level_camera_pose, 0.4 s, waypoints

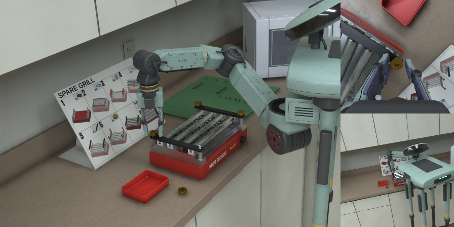R -113 759 1512, 0 100 0, -100 0 2, 36. Base. Camera 894, -3 42 91, 100 7 0
R472690628500600500400500502036 B500500500

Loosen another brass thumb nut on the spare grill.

R472690628500600500401500515000
